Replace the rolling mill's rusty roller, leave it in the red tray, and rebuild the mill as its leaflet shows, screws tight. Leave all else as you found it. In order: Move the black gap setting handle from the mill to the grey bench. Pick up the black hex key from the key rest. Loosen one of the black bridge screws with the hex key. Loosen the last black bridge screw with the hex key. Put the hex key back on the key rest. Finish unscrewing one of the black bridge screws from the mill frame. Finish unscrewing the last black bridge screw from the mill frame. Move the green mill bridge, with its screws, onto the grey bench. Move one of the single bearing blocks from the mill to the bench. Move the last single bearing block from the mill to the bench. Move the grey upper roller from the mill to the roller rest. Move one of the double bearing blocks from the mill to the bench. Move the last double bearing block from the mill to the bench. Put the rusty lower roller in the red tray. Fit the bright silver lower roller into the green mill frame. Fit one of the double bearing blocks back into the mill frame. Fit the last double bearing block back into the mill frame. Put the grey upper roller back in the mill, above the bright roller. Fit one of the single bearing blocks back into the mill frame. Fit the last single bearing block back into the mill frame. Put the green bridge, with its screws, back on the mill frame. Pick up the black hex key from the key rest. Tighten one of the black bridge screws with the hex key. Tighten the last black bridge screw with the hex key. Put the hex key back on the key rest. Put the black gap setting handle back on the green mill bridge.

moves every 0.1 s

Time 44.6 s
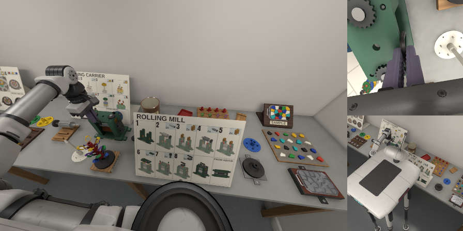C546 R404607343500600500488500401006e415556254 E509546

hold
hold
R499490496500500500490
R499481493500499500500
R499476494500495500500
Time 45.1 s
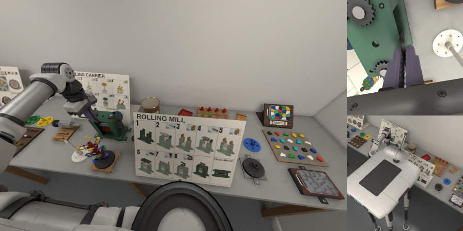C546 R404603342500600501489501401005e416554252 E509546

R500478498500491499500
R500484501500486499500
R500491501500482499500
R500494500500481500500
R500494500500481500500
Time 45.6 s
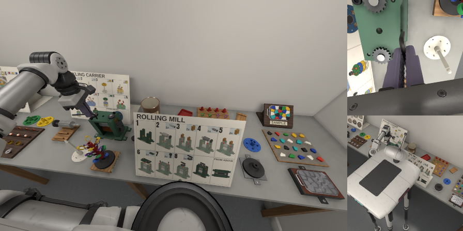C546 R404596341501600501515501401005e417550252 E509546

R500494500500481499500
R499494501500481499500
R499494501500481499500e503492500
R500494501500481499500e504490499
R500495500501480499500e503492499
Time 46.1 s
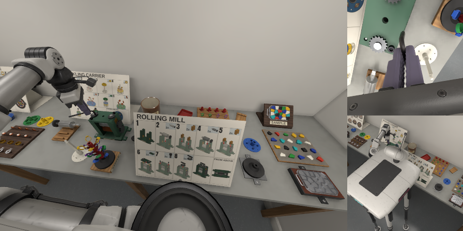C546 R403593342502600501548500412005e419546253 E509546

R499495500501480500500
R499495500500481500500
R500495501500481499500
R499495501500481499500e498505501
R498495502501481499500e496508502
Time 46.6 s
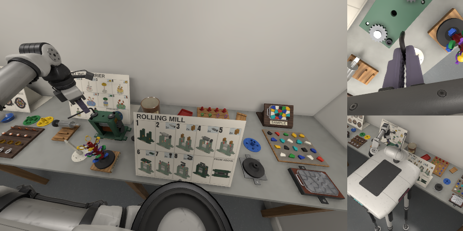C546 R403590342502600502574500433005e419544253 E509546

R497498502501481500500e498504501
R497501502500481500500
R498504502500481500500
R498505502501481500500
R498506501501481500500
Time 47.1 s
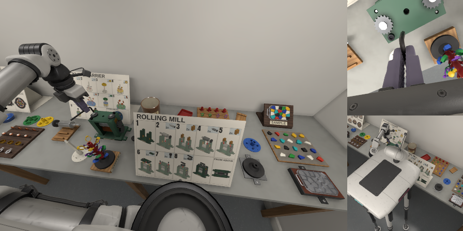C546 R402591343501600504594500466005e419545253 E509546

R499506500501482499500
R500507500501485499500
R499507500500490500500
R499505500500495500500
hold
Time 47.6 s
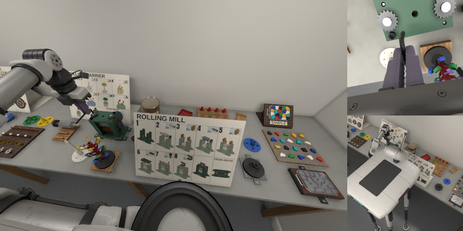C546 R401594343501600505599500488005e419545252 E509546

hold
hold
R492505499499498503500
R484510497497497504500
R486512496498497503500
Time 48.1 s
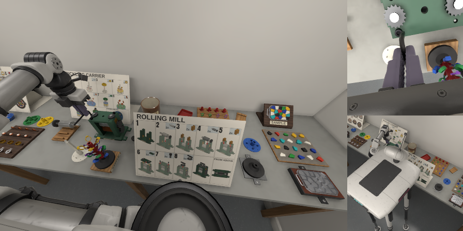C546 R397597342497600503600503491005e419545252 E509546

R492512497499499502500
R497509498
R499506499
R499503499
hold
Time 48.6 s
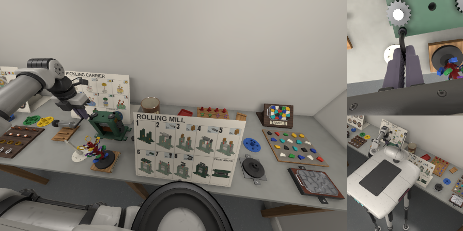C546 R396600342496600503600504492005e418547252 E509546

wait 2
R501501500
R501501501
hold
R500501502
R500501502
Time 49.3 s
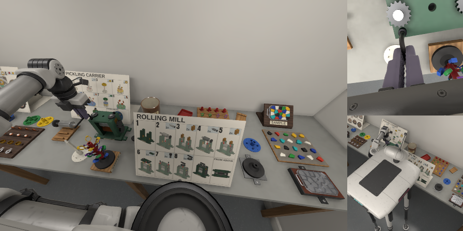C546 R396600342496600503600505492005e418547252 E509546

R500501502500499500500
R500500501500496500500
R500500501501494500500
R500500500501497500500
R499500499501502500500
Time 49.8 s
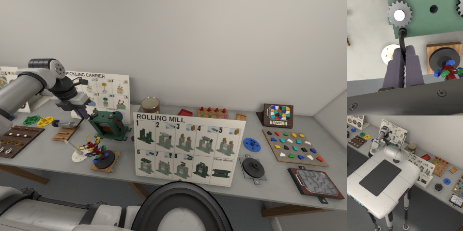C546 R396601342496600502600504497005e418547252 E509546

R498500500500509500500
R498501500500512500500
R499501500500504501500
R501501500500495501500
R501501500500494500500
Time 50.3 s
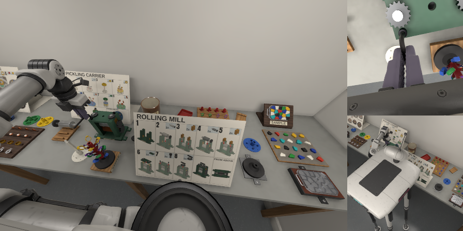C546 R396601342496600503599505489005e418547252 E509546

R500502500
hold
hold
R500500500
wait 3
R500500500500500500511
hold
hold
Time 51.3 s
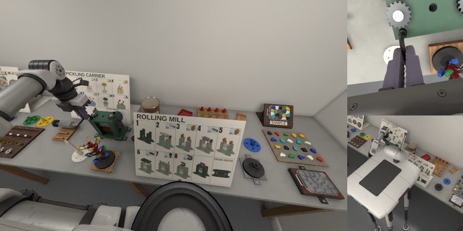C546 R396602342496600503600504491009e418547252 E509546

hold
R499499500
R496491499
R492484497499500499500
R483490493498499497500
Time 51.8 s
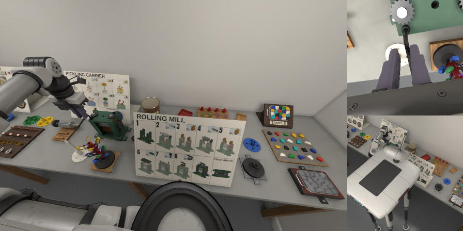C546 R394598341496600502600504491016e418546252 E509546

R476503491497500497484
R483516492498500498500
R495520495
R501514497
hold
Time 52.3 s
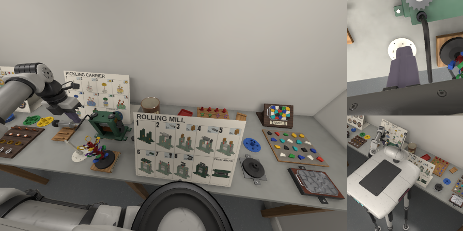C546 R388604338500600500600500492000e417550252 E509546

hold
hold
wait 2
R514500494500501500500
R530500490500503500500
R541500498500504500500
